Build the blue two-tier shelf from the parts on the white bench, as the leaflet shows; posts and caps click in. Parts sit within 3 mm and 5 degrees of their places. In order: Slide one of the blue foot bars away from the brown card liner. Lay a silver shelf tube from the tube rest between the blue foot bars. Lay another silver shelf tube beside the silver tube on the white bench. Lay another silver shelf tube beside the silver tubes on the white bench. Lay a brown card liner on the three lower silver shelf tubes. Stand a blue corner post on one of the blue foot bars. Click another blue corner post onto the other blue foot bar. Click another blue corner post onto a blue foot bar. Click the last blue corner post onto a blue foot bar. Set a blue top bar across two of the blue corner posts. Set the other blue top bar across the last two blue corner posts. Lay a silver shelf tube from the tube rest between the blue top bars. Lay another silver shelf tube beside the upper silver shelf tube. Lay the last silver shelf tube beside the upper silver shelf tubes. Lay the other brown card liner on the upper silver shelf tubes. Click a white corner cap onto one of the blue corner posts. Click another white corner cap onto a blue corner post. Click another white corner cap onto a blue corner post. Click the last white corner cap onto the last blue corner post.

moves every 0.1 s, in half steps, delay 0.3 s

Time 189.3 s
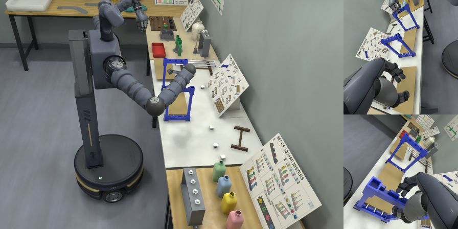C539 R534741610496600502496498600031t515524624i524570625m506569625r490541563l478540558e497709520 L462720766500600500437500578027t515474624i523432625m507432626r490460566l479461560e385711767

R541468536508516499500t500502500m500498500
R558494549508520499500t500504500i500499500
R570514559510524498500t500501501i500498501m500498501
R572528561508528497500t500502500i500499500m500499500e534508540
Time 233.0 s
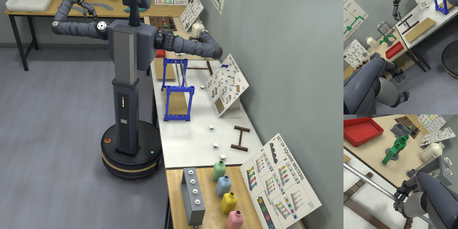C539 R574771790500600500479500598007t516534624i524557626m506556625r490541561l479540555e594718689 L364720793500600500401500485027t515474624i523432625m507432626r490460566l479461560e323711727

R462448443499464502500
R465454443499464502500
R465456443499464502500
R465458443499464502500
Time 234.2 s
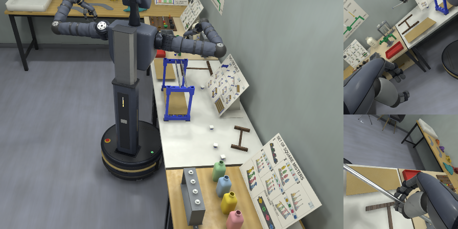C539 R550738751501600501414500551007t515534624i524557626m506556625r490541561l479540555e594704668 L364720793500600500401500485027t515474624i523432625m507432626r490460566l479461560e323711727

R454454431499468502500
R457458433499470502500
R467468447499478502500
R479478466499486502500
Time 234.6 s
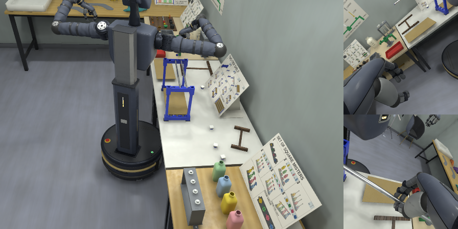C539 R541728736501600501404501526007t515534624i524557626m506556625r490541561l479540555e593702664 L364720793500600500401500485027t515474624i523432625m507432626r490460566l479461560e323711727

R490488484
hold
hold
hold
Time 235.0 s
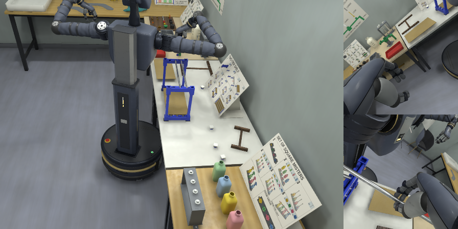C539 R535722726500600501401500512007t515534624i524557626m506556625r490541561l479540555e593700661 L364720793500600500401500485027t515474624i523432625m507432626r490460566l479461560e323711727

B497500496
B489500485
B477501469
L501496493 B465501454
R499498489 L502496491 B457502444
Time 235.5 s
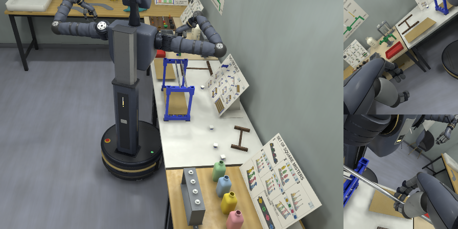C539 R535722726500600500401500512007t515534624i524557626m506556625r490541561l479540555e592700660 L364720793500600500401500485027t515474624i523432625m507432626r490460566l479461560e324711727

B451503436
B449503432
B450503435
B454503440
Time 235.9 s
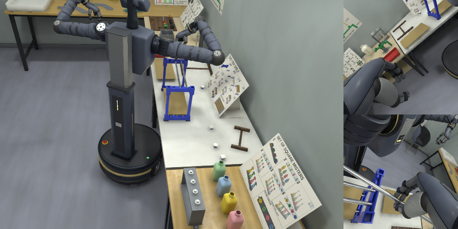C539 R535722701500600500403500525007t515534624i524557626m506556625r490541561l479540555e584700629 L375720791500600500400500498027t515474624i523432625m507432626r490460566l479461560e326710731

B460502448
B469501461
B481501476
L500502506 B493500490
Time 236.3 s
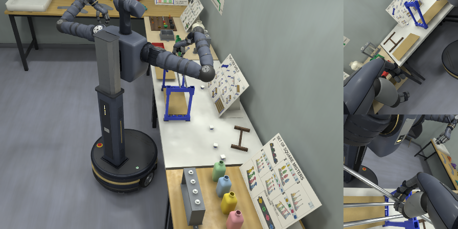C539 R529722664500600500410500544007t515534624i524557626m506556625r490541561l479540555e562700583 L391720784500600500402500519027t515474624i523432625m507432626r490460566l479461560e331710736

R503502508 L500502506
Rt501504499m500498500
hold
hold
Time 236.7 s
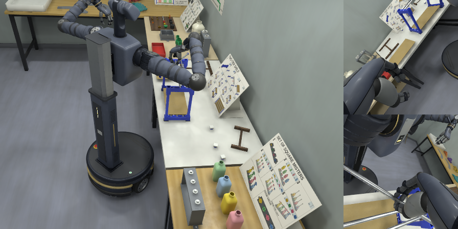C539 R524722649500600501414500551007t515534624i524557626m506556625r490541561l479540555e551700566 L396719779501600500404500527027t515474624i523432625m507432626r490460566l479461560e332710737

R496488499498492499500 B500500500
R495476503497484497500
R492468506498476496500
R488468505498472496500
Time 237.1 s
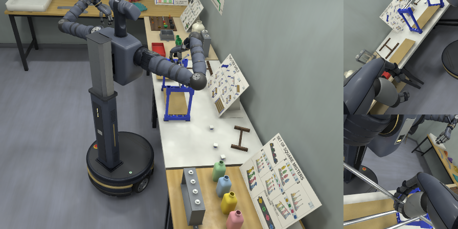C539 R525722650500600500414500551007t515534624i524557626m506556626r490541561l479540555e551700567 L396720780501600500404501526027t515474624i523432625m507432626r490460566l479461560e332711736

R486486504497472497500
R485512502496472499500
R490534502497468500500
R494548500497466503500
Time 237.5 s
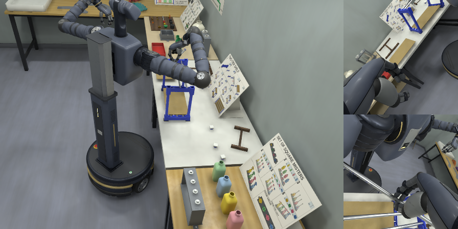C539 R523716651503600499407503536007t515534624i524557626m506556626r490541561l479540555e559703578 L396720780500600500404500526027t515474624i523432625m507432626r490460566l479461560e332711736

R497556500499466504500
R497558500500468506500
R500550500500474506500
R500536500500482503500
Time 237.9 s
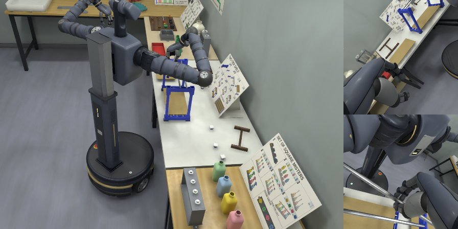C539 R521720651504600498401504516007t515534624i524557626m506556626r490541561l479540555e562707585 L396720780500600500404500526027t515474624i523432625m507432626r490460566l479461560e332711736

R500518500
hold
hold
R500504500500498500500
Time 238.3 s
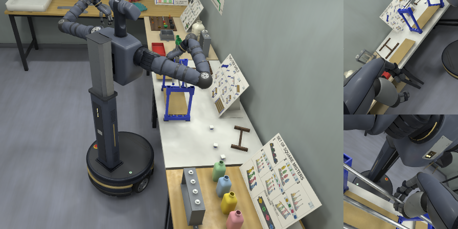C539 R520733651500600498400500493007t515534624i524557626m506556626r490541561l479540555e563711586 L396720780500600500404500526027t515474624i523432625m507432626r490460566l479461560e332711736

R502510501
R502518501500498500500
R502524501
R500524500
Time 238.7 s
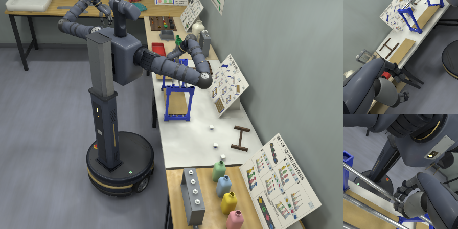C539 R520734651500600498400500492007t515534624i524557626m506556626r490541561l479540555e563711587 L396720780500600500404501526027t515474624i523432625m507432626r490460566l479461560e332711736

R498522499
R498514499
hold
hold
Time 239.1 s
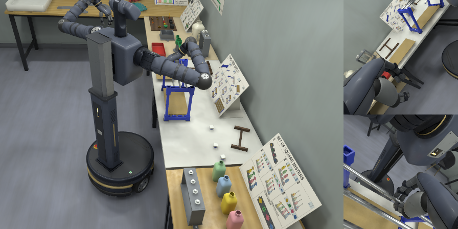C539 R520739651500600498400500491007t515534624i524557626m506556626r490541561l479540555e562712586 L396720780500600500404500526027t515474624i523432625m507432626r490460566l479461560e332711736

Rt500503499i500499499m500498499
Rt500501500i500499500m500499500
Rt500499500i500501500m500501500
Rt500498500i500502500m500503500
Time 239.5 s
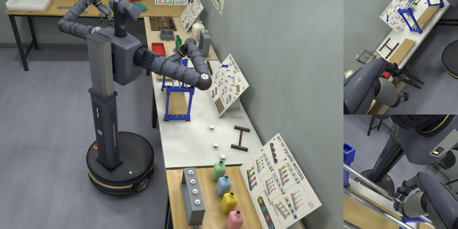C539 R520740651500600498400500491007t515534624i524557626m506556626r490541561l479540555e562712585 L396720780500600500404500526027t515474624i523432625m507432626r490460566l479461560e332711736

Rt500497500i500504500m500504500
Rt500496500i500505500m500505500
Rt500497500i500505500m500506500r500500502l500500502
Rt500499500m500504500r500499503
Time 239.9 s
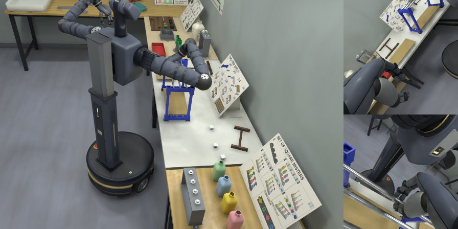C539 R520740651500600498400500491009t515533624i524557626m506557626r490541561l479540555e562712585 L396720780500600500404500526027t515474624i523432625m507432626r490460566l479461560e332711736

Rr500500504
Rr500500502l500500502
R500496500r500500502 L502502501
R500480500 L506514505501496496500
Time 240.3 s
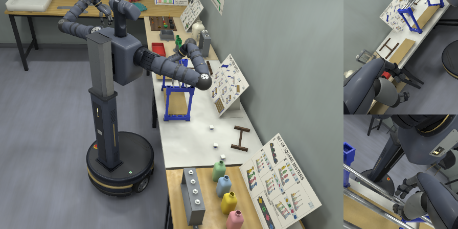C539 R520740651500600498400500491019t515529624i524563625m506564626r490540563l478540557e562712585 L396720780500600500404500526027t515474624i523432625m507432626r490460566l479461560e332711736

R503460500501502498500l500499501 L512528511502490491500i500499500m500501500
R511440496500512500500 L518540516503484487500t500495499i500501500m500503499l500500499
R521430492500524500500 L523548520505480483500t500499500i500502500m500501500l501500500
R534442485500532500500l501500501 L524554521504476480500t500495499i500501500m500502499l500500499
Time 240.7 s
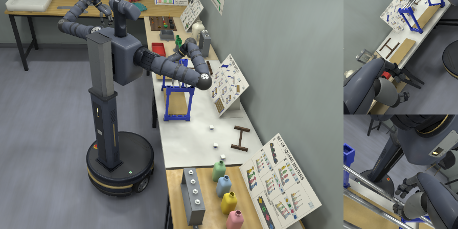C539 R520739651500600498400500491019t515530624i524564625m506564626r490540565l478540558e562712586 L397721781502600500403502525027t515474624i523432625m507432626r490460566l479461560e332711736

R547460480500534500500 L524554521504476480500t500501500i500501500m500500501l500500501e485528466
R555474477500534500500 L524552521506478481500t500498500m500502500l500499500
R555482477500534500500 L524548521506478481500t500502500m500499500l500500501
R554488478500536500500 L518540516505484486500t500501501
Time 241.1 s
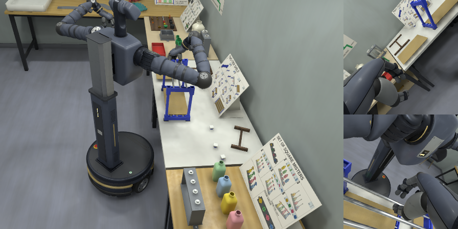C539 R525725650500600499400500507019t515530624i524564625m506564626r490540566l478539559e561707581 L402731785513599504401513511023t515472624i523433625m507434625r490460566l479461559e329714730

R553492480501536498500 L512528511502490491500m500499500
R553496480501534498500 L508514507501494496500
R553496480500534500500
R554496478500534500500e471486472 L500500500
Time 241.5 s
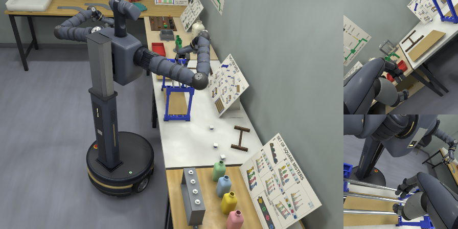C539 R537721645499600499406500533019t515530624i524564625m506564626r490540566l479539560e553701569 L407742790524596510403525497023t515472624i523433625m507434625r490460566l479461560e327718725

R552498477500534497500
R552500477500536497500 L500500500
R554500478500536500500
R557498478500534500500
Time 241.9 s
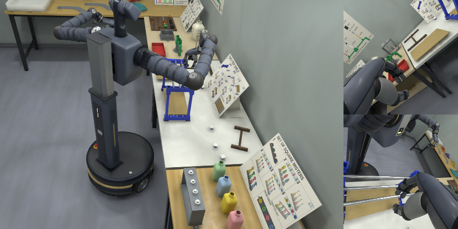C539 R549720640499600500418500557019t515530624i524564625m506564626r490540566l479539560e545697561 L408743790526596511404527494024t515472625i523433625m507434625r490460566l478461560e327718724

R561500476500534500500
R562502475501534498500
R559500475500530497500
R547500480498522499500
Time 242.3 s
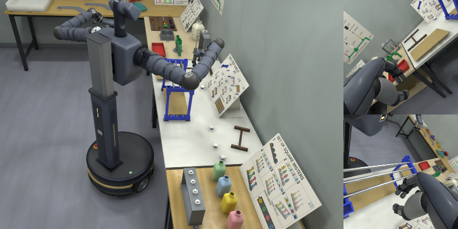C539 R561719635499600500436500577019t515530624i524564625m506564626r490540566l479539560e540694556 L408743790526596511404527494024t515472625i523433625m507434625r490460566l478461560e327719724

R533500487500516500500
R518500495
hold
R500500500
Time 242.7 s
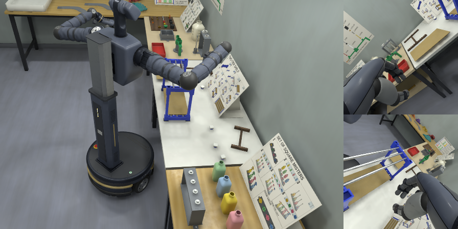C539 R573720630500600500453500588019t515530624i524564625m506564626r490540566l479539560e537692554 L408743790526596511404527494024t515472625i523433625m507434625r490460566l478461560e327719724

hold
B500500499
B500500489
B500500472
R500500497 L503500500 B500500455
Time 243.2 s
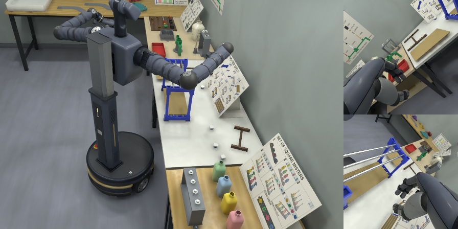C539 R576720629500600500458500591019t515530624i524564625m506564626r490540566l479539560e537692554 L408743790526596511404527494024t515472625i523433625m507434625r490460566l478461560e327719724

L504498498 B500500446
R501500496 B500500446
B500500456
R499500502 B500500473
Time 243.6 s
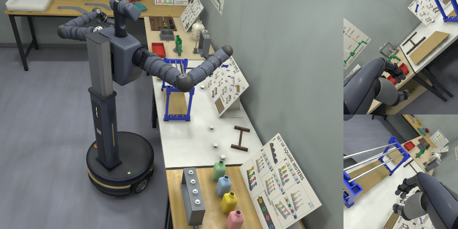C539 R574720619500600500465500594019t515530624i524564625m506564626r490540566l479539560e530692547 L419744792527596509404527502024t515472625i523433625m507434625r490460566l478461560e333718732

B498500488
R499500504 L496502502 B490500488
B479500474
R495496493 L497496495 B467501457
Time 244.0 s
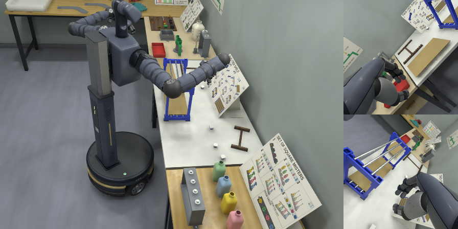C539 R570720599500600500477500597019t515530624i524564625m506564626r490540566l479539560e517692534 L440743792528596505405527514024t515472625i523433625m507434625r490460566l478461560e346718745

R494496489 B457502444
R494498492501502498500 B451503436
B448503432
L500502503 B448503433
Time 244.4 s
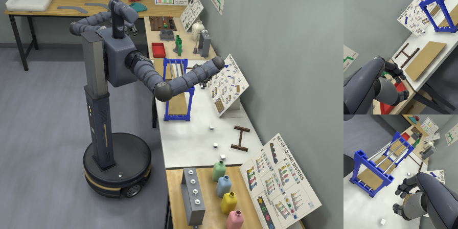C539 R560720585499600500485500599019t515530624i524564625m506564626r490540566l479539560e502692523 L445744787528596503406527522024t515472625i523433625m507434625r490460566l478461560e348718746

B452503438
B459502446
B468502459
L503502503 B479501474
